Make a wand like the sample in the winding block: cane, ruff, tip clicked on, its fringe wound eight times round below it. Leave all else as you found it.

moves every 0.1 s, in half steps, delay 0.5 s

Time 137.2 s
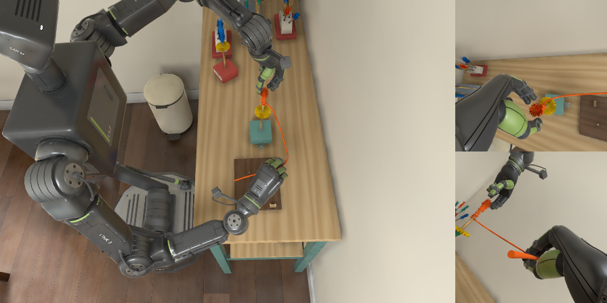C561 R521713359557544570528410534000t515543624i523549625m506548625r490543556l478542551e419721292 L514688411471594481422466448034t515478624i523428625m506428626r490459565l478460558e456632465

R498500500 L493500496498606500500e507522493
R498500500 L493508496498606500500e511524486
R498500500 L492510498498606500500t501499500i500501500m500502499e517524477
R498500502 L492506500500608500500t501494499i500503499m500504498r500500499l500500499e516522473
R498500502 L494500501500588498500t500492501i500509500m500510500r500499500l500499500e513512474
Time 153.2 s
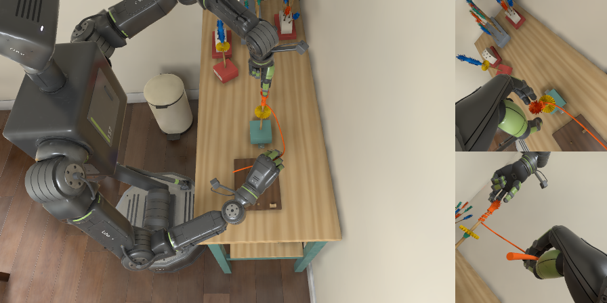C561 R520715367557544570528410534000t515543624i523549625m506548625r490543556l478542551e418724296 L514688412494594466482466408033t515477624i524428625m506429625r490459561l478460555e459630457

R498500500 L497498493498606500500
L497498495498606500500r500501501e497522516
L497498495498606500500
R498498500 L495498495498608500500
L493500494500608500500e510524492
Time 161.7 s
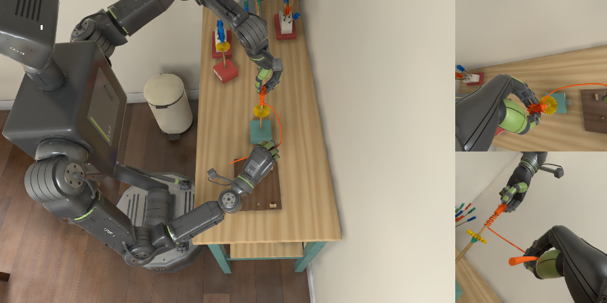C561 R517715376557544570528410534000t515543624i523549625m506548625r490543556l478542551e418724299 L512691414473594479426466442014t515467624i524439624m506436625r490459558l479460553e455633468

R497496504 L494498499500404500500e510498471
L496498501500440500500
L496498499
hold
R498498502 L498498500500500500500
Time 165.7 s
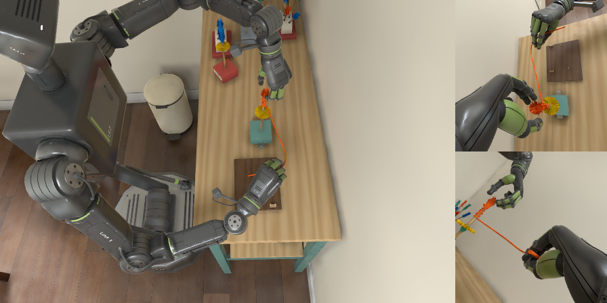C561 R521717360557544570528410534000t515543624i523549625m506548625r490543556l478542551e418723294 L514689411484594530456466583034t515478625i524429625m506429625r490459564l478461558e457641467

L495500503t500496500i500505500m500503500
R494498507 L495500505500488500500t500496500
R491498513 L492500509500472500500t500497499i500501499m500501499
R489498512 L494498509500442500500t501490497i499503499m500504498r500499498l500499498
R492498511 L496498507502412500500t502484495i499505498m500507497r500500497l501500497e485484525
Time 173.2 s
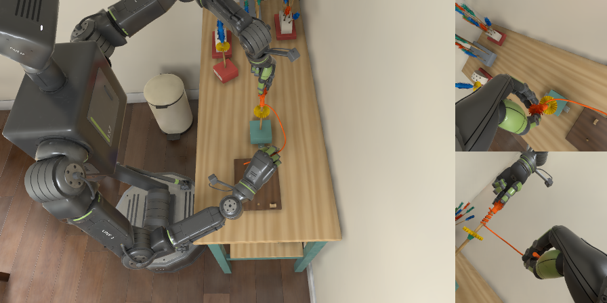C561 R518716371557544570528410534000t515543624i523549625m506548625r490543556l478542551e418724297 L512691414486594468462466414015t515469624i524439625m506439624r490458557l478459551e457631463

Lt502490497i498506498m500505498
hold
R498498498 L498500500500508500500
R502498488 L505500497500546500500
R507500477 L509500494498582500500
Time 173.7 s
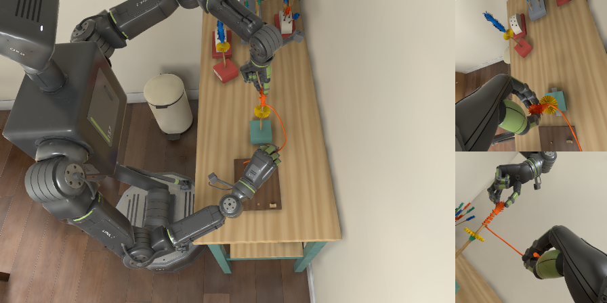C561 R518716372557544570528410534000t515543624i523549625m506548625r490543556l478542551e418724298 L512690413515594469541466415014t515469624i524440625m506438624r490457556l478458551e460632456

R507500475 L509498494498576500500t502487497i499507498e496496509
R506498481 L507498493498550500500t501490497i499506498m500504499
R502498490 L504498493498524498500t499497499i500502499m500501500
L501498494t498502500i500499500m500499500
R500498498 L501496494t498504500i500497500m500496500
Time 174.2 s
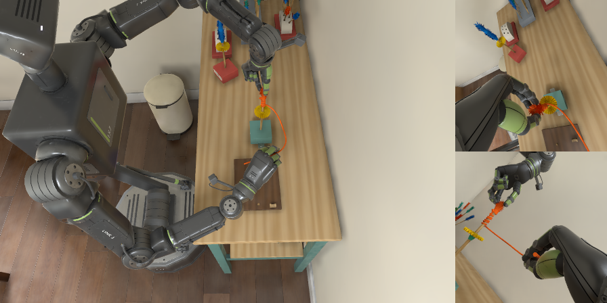C561 R518716370557544570528410534000t515543624i523549625m506548625r490543556l478542551e418724297 L513691413507594467519466408014t515469624i524440625m506439624r490457556l478458551e460632456

L501494494500506500500t499505500i500495500m500494500
L500488498500542500500t499508500i500489500m500491501r500500503l500501504
L500482498498580500500t500505500i500492500r500501504l500501503
R496498501 L500486500498598500500r500502507l501502506e488498526
L500494498498602500500r500501504l500500503e488502526
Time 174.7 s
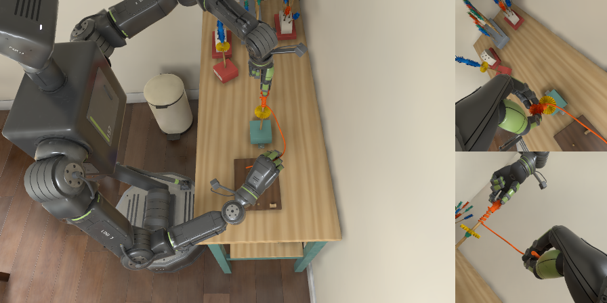C561 R520716367557544570528410534000t515543624i523549625m506548625r490543556l478542551e418723297 L514690412496594466489466407016t517470624i524439625m506439624r490457556l478458551e459632458

L501498496498602500500r500499504l500500503
L501500496500600500500r500500502l500500502
L499500496500600500500r500500502
L497498495498602500500e497516516
L497496495498602500500r500501501l501500501
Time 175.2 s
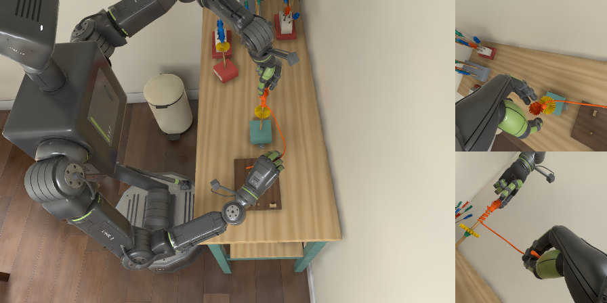C561 R520716367557544570528410534000t515543624i523549625m506548625r490543556l478542551e418723297 L514688412477594474438466430033t515478624i524429625m506429625r490459562l478460556e457631462

L495496495498600500500r500501501
R498500500 L495500495498600500500
L495500495498602498500r500500501l500501501e507522493
L493506496500602498500
L493510496500602500500
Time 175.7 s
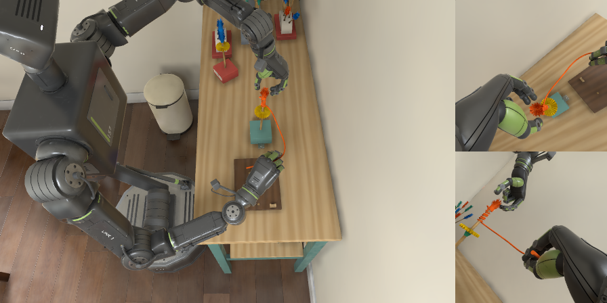C561 R520716367557544570528410534000t515543624i523549625m506548625r490543556l478542551e418723297 L514688411466594504407465511034t515478624i524429625m506429625r490459565l478460558e455635468

L492508498500602500500t500495500i499503500m500502500r500500499
L492502500498596500500t500496500i500505500m500504500r499500500e516510473
L494500501500560500500i500503500m500502500r499500500
L496498501t500495499i500503499m500503499r500500499l501500499
L495500503500502500500t500497500i500505500m500504500r501500500l501500500
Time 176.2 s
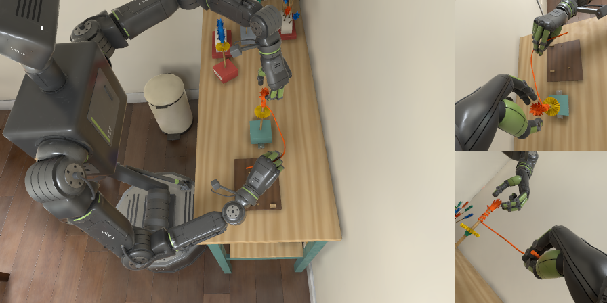C561 R520717367557544570528410534000t515543624i523549625m506548625r490543556l478542551e418724297 L514689411481594529448466578034t515478624i524429625m506429625r490460566l479461560e457641468

R495498503 L497500504500498500500t500497500i500504500
R492498511 L495500505500488500500t500498501i500503501m500503501r500500501
R490496518 L492498509500472500500t500497500i500503500m500504500
R490496520 L494498509500442498500t499497500i500503500m500504500
R490496518 L497498505500412498500t500496499m500502499
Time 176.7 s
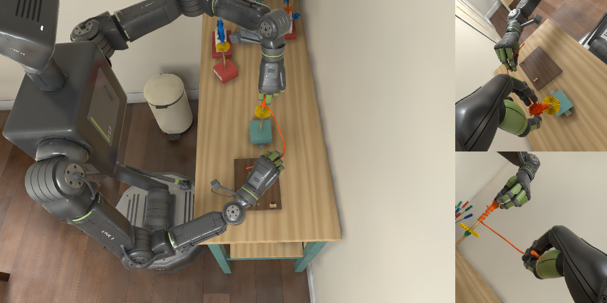C561 R520717367557544570528410534000t515543624i523549625m506548625r490543556l478542551e418724297 L514690411502594534506466594026t515473624i524433625m506432625r489460566l478461560e460644463

R493498513 L499496504500398500500t501490497i499505498m500504498r500500497l500500498e485478521
R496498507 L502498502500396500500t502483495i499507498m500507497
R497498504 L502498502500396500500i499507498m500508497r500500497l501500497
R497496504 L500498502502396500500m500510496r500500497l501499497
R497496504 L499498504502396500500t501488496i499505498m500509496r500500497e497474495
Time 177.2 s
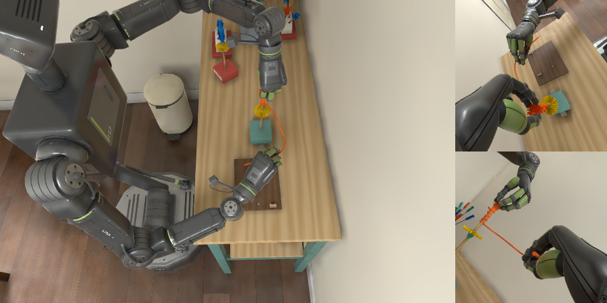C561 R518716370557544570528410534000t515543624i523549625m506548625r490543556l478542551e417724298 L513691413491594533475466590017t515470625i524439625m506437626r490460566l479461560e458644467

R497496504 L499498504500396500500t501490497i499504499r500500497l500500498
R497498504 L497498504500396500500i499503499m499508497r500500497l500500498
R497498505 L497498504500396500500t501489497l500500498
R497498505 L497498505502396500500t501490497r500499497l500499498e510482473
R497496504 L495498505502396500500m500508497l500499498
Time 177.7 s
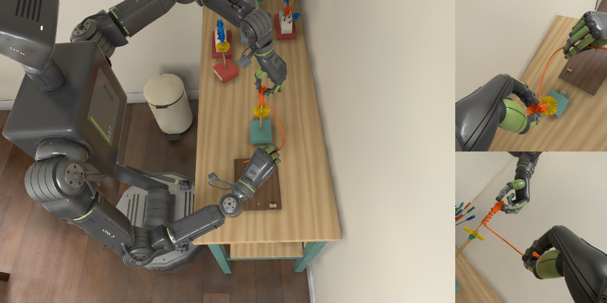C561 R518716372557544570528410534000t515543624i523549625m506548625r490543556l478542551e417724298 L512691413468594511411466529013t515467624i524441625m506436626r490460562l479461556e454639471

R497496504 L493498503500398500500t501488497i499504499m500509497
R497498504 L494498501500398500500t501489497m500508497r500499499l500499499e515494466
R497498504 L494498501500396500500t501490497i499503499l500499499
R497498504 L492498500500396500500t501489497r499499499
R497498505 L492498498500396500500t501490497r499499499e512502470
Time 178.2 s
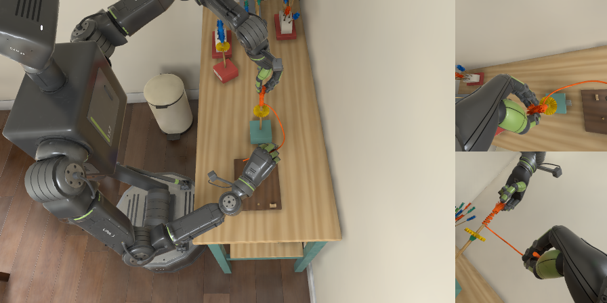C561 R517716374557544570528410534000t515543624i523549625m506548625r490543556l478542551e417725299 L512691414473594479426466442014t515468624i524441625m506436626r490460558l479460553e455633468

R497496505 L494498499502404500500t501491497m500507497e508492469
L496498499502440500500t501490497r500499499
Lt501491497i500502499
L498498502498498500500t501490497i500503499m500508497
L496498501498500500500
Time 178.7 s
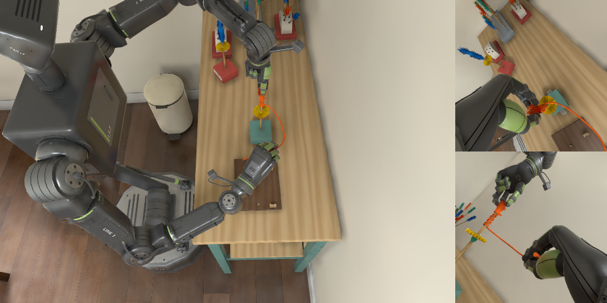C561 R517716375557544570528410534000t515543624i523549625m506548625r490543556l478542551e418725300 L512691413500594466498466406014t515468624i523441625m506437626r490458557l478459551e459632460

Li499503499
L498498500
R498498498 L500498500500508500500
R502500488 L505498497500542500500
R507500477e506494489 L509498494498572500500
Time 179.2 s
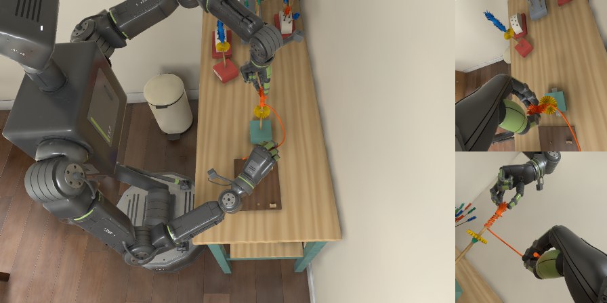C561 R517716375557544570528410534000t515543624i523549625m506548625r490543556l478542551e418725300 L512691413515594469541466415014t515468624i524441625m506437626r490457556l478459551e460631456

R507498475 L510498492498566500500
R506498481 L506498493500542498500t500492498i500502499m500506497
R502498490 L503498495500520498500t499498499i500501499m500502499
R499498496 L499496496498506500500t499501500i500499500m500499500
L498494498t499503500i500497500m500497500
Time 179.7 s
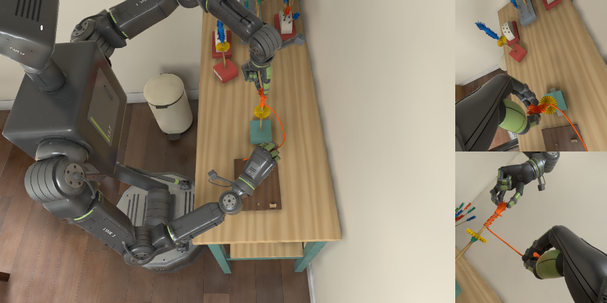C561 R518716374557544570528410534000t515543624i523549625m506548625r490543556l478542551e418725300 L513691413507594467522466408014t515468624i523441625m506437626r490457556l478459551e460631456

L498492500500506500500t500505500i500495500m500495500
L500488500500544500500t500509500i500490500m500491500r500500503l500500503e494490507
L502484498498584500500t500507500i500491501m501494500r500501504l500501503e487490522
L502488498498600500500m501497500r500502507l501502506e488498526
L500496498500602500500r500501504l500501504e490508529
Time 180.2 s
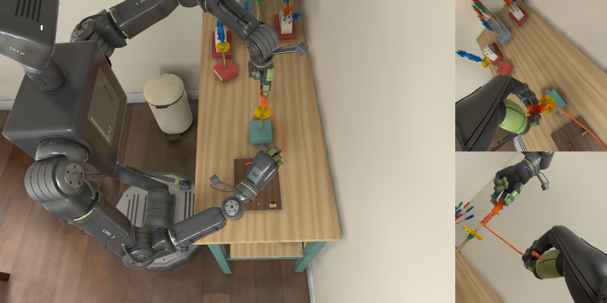C561 R519716370557544570528410534000t515543624i523549625m506548625r490543556l478542551e418724298 L514691412498594466496466406016t516469624i524440625m505436626r490457556l478459551e459632457

L501498496498602500500i500499500m500501500r500500504l500500503
L501498496498604500500r500500502l500500502
L499498496498604500500r500500502e494516521
L497498493500604498500r500500502
R498498500 L497498493500604498500r500500502l501500501
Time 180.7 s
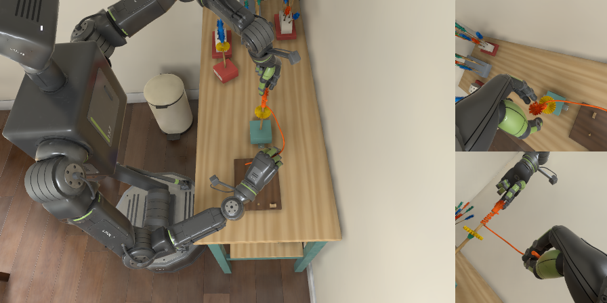C561 R519716370557544570528410534000t515543624i523549625m506548625r490543556l478542551e418724298 L514688412478594473442466426034t515477624i524430625m506428625r490459561l478460556e457630461

L497498495498604500500
L495498497498604500500r500501501e506520499
L495500497500604500500l500501501
L493506496500604500500
L493512496498604500500t500497500i500503500m500503500
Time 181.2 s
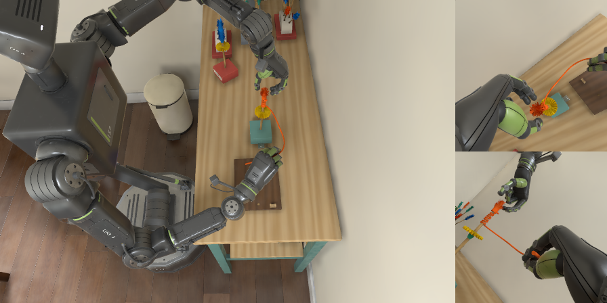C561 R519716370557544570528410534000t515543624i523549625m506548625r490543556l478542551e418724298 L514688411466594503406466508034t515478624i524429625m506429625r490459565l478460558e455634468

L492508498498604500500t500496500i500502500m500503500r500500499l500500499e515522477
L492502498500596500500i500504500m500505500r500500499l501500500e514512472
L494498501500560500500t500491500i500505500m500505500r500499500e510508480
L494498501500522500500t500497500i500505500m500505500r500500501
L495500503t500497500i500505500m500505500
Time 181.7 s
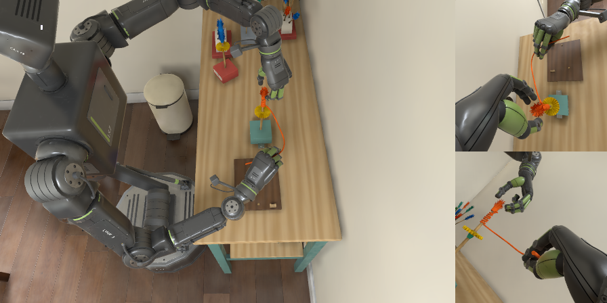C561 R519716370557544570528410534000t515543624i523549625m506548625r490543556l478542551e418724298 L514689411483594530455466582034t515478624i524429625m506429625r490460566l479461560e457641467

R496498501 L497500504500498500500t500497500i500505500m500504500
R494498509 L495500505500488500500
R490496516 L493500507500472500500t500498499i500501499m500502499r500500499
R490496520 L494498509502440498500t501492497i499503498m500505497r500500497l500500498
R490496520 L496498507502412498500t501485495i499506498m500508496l500500497e485480525
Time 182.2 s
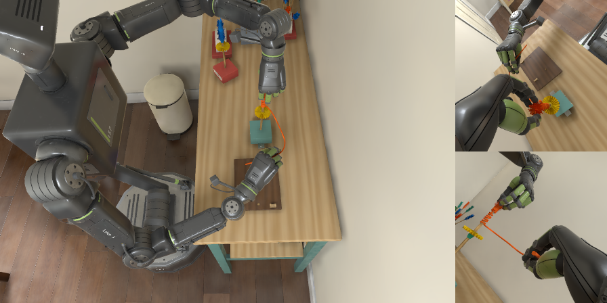C561 R519716370557544570528410534000t515543624i523549625m506548625r490543556l478542551e418724298 L514690411502594534506466594019t515470624i524435625m506436626r490460566l479461560e460645463

R493496515 L499498504500400500500t501484495r500500497
L502498502500396500500m499509497r500500497l501500497
R497498504 L502498502500396500500m499510496r500500497
R497498504 L501498504500396500500r500500497l501499498e493474503
R497498504 L499498504502396500500t502486496r500500497l500500498
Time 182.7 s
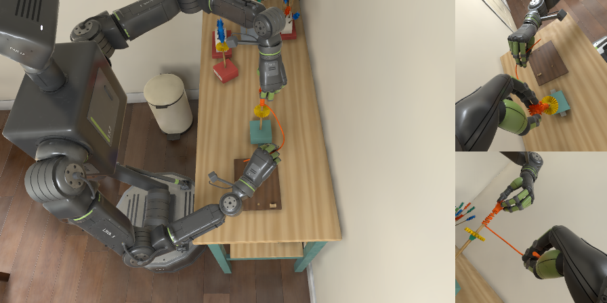C561 R518716374557544570528410534000t515543624i523549625m506548625r490543556l478542551e418724299 L513691413491594534475465590016t516470624i524440624m506437625r490460565l479461559e458644467

R497496504 L497498504502396500500
R497496504 L497498504502396500500r500499497l500500498
R497498504 L497498504500396500500e506478479
R497498504 L497498504500396500500
R497498505 L495498503502396500500m500511495r499499499l500499499
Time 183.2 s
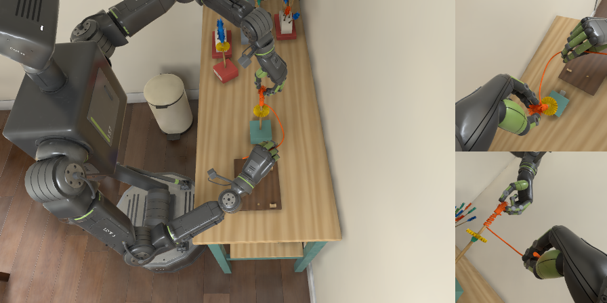C561 R517716376557544570528410534000t515543624i523549625m506548625r490543556l478542551e418725299 L513691413467594511411466530014t515468623i524440625m506437626r490460561l479461555e454638471

L493498503502396500500
R497496504 L493498503502396500500e513492468
R497496504 L494498501500396500500r500499499l500499499
R497498504 L492498500500396500500
R497498504 L492500498500398500500e512502470
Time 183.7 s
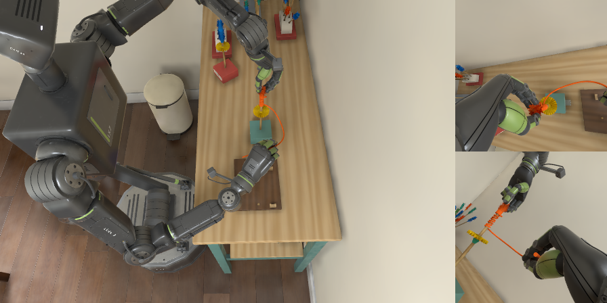C561 R517716377557544570528410534000t515543624i523549625m506548625r490543556l478542551e418725300 L512691413473594478426466442014t515468623i524440625m506437626r491459558l479461552e455633468

R497498504 L494498499500404500500
L496498499500440500500
L496498499500480500500
hold
L498498502
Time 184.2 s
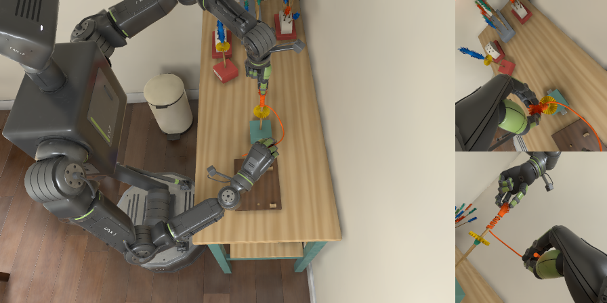C561 R517716378557544570528410534000t515543624i523549625m506548625r490543556l478542551e418725301 L512691414500594466499466406014t515468624i524441625m506437626r490458556l478459551e458632460

L500498500500508500500
R503498486 L505498497500540500500
R507498475 L509498494498572500500
R508500473 L510498492498566500500
R506498479 L506498493500542500500t501489497i499503499m500508496r500499499e500498498
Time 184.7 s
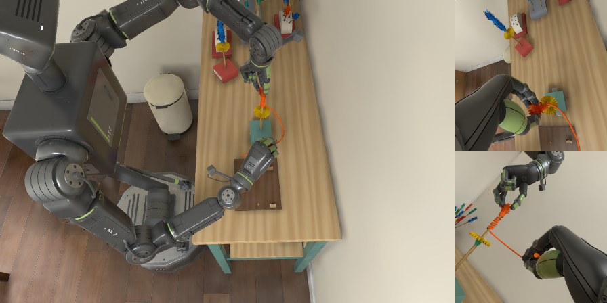C561 R517716378557544570528410534000t515543624i523549625m506548625r490543556l478542551e418725301 L512691413515594469541466415014t515468624i524441625m506437626r490458556l478459551e460632456

R503498486 L503498495500520498500t500496499i500501500m500503499r500499500e498494498
L501496496t499501500i500499500m500499500r500501500
L498494498t499503500i500497500m500497500r500501500
L498492500498508500500t499505500i500495500m500495500
L500488500498544500500t500509500i500490500m500491500r500501504l500500503
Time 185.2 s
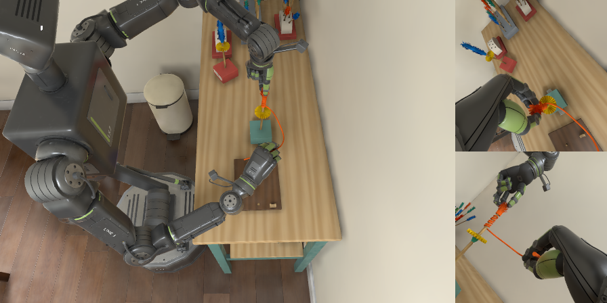C561 R518716374557544570528410534000t515543624i523549625m506548625r490543556l478542551e418724299 L513691413501594466505466406014t516468624i524440625m506437626r490458556l478459551e460632457

L502486500500582500500t500506500i500492500m500494499l500501503
L500488498500600500500r500501507l501502506e488498526
L501494496498604500500e488502528
L501498496498604500500r500500504l500500503
L501500496500604500500m500500501r500500502l500500502
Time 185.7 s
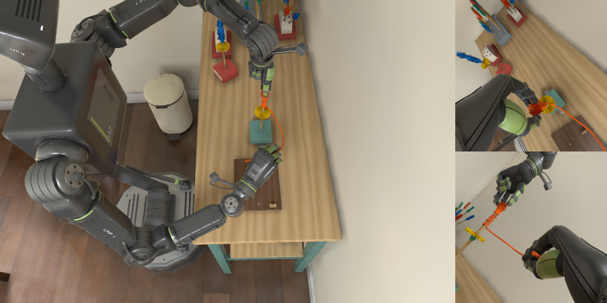C561 R519716373557544570528410534000t515543624i523549625m506548625r490543556l478542551e418724299 L514690412496594466489466407023t515472624i524436625m506433626r490458556l478459551e459631457

R498496500 L499498496500604500500t500500501r500500502l500500502e494516521
L499498496498604500500
L497498493498604500500
L495498495500604500500e503522505
L495498495500604500500
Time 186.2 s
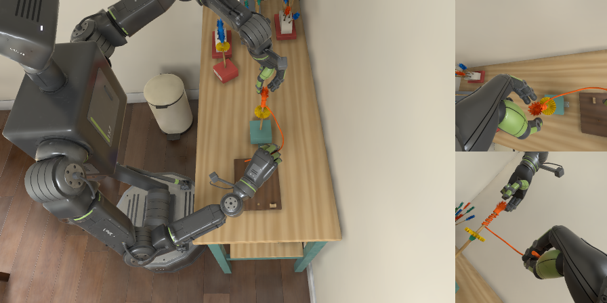C561 R519716373557544570528410534000t515543624i523549625m506548625r490543556l478542551e418724299 L514688411470594483418466454034t515477624i524429625m506428625r490460564l478461557e456632465

L495498495498602500500
R498498500 L493506496498602500500e511524488
L492512498498604500500t500498500m500501500e514522480
L492508498500606500500t500494499i499501500m500503499e513522476
L492502498500598498500t500494500i500504501m500505500e513516474
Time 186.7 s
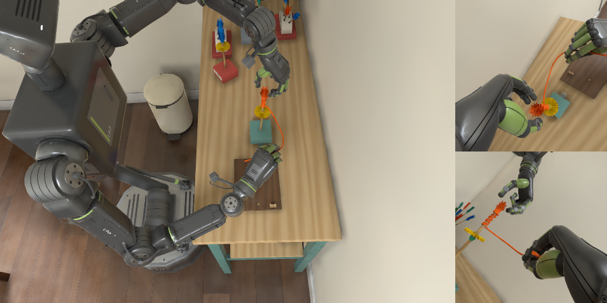C561 R519716373557544570528410534000t515543624i523549625m506548625r490543556l478542551e418724299 L514688412469594516417465543034t515477625i524429625m506428626r490460566l479461559e456637469

L494498501500560498500t500495500i500511501m500505500
L494500501500520500500t500496500i500507500m500505500
Lt500496500i500507499m500506500
R498496502 L497500504500498500500t500498500m500505500
R494496509 L495500505500488500500t500497499i500504499m500501499
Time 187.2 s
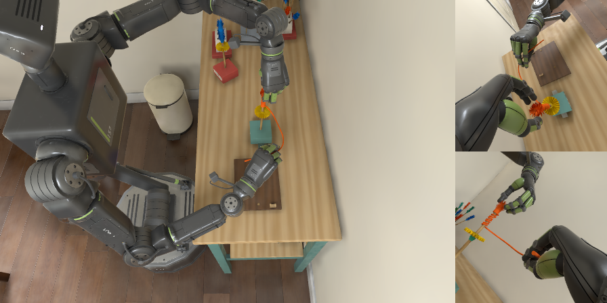C561 R519716373557544570528410534000t515543624i523549625m506548625r490543556l478542551e418724299 L514690411496594534489466593029t515474624i524430625m506430625r490460566l479461559e459644465

R490496518 L492500509500472500500t501491497i499506498m500502498r500500498l500500498
R487498522 L494498509500442500500t502485495i498507498m500504497r500500497l501500497
R490496518 L497498505500412500500t502489497i499505499m500504499
R493498513 L499498504502400500500i499506498m500505498r500500497l501499497e485482521
R496498507 L501498504502396500500t501490497i499507498r500500497
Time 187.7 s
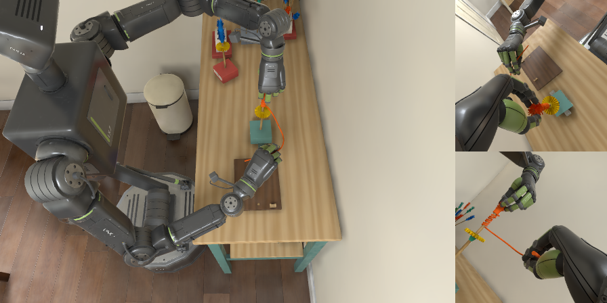C561 R519716373557544570528410534000t515543624i523549625m506548625r490543556l478542551e418724299 L514690412502594534505466594017t515470625i524438625m506437626r490460566l479461559e460645464

R497498504 L502498502502396500500t501488497m500506498l500500498e490474508
R498498502 L502498502500396498500t502487496i498507498r500500497l500500498
R497498504 L500498502500396498500t502486496l500500498
R497496504 L497498504500396500500t502485495i498508497m499507497r500499497l500499498e500478492
R497496504 L497498504502396502500l500499498
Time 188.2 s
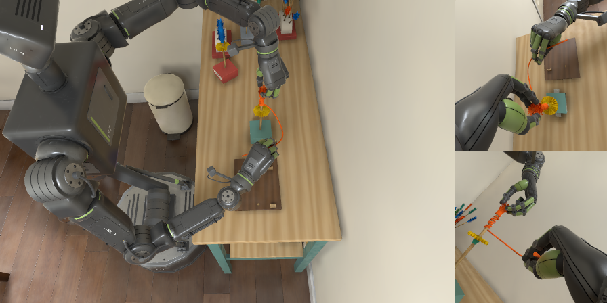C561 R517716378557544570528410534000t515543624i523549625m506548625r490543556l478542551e418725300 L512691413479594527443465574015t515468624i524440625m506437625r490460562l479460556e456643470

R497498504 L497500504502396500500
R497498504 L497498504500396500500r499499499l500499499e509484475
R497498504 L495498503500398500500
R497496504 L493498503502396500500
R497496505 L493498503502396500500r500499499e515494466
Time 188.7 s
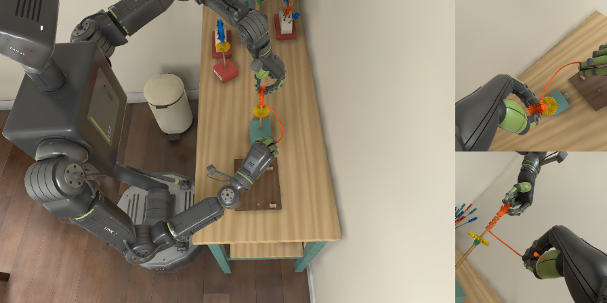C561 R516715379557544570528410534000t515543624i523549625m506548625r490543556l478542551e418725301 L512691414466594497406466493014t515468624i523440625m506437625r490459558l479460552e454636471

Re505496497 L494500501500396500500
R497498504 L494500501500396500500
R497498504 L492498498500398500500
R499498506 L492500498500404500500e510496471
L494500499500440500500e504490480
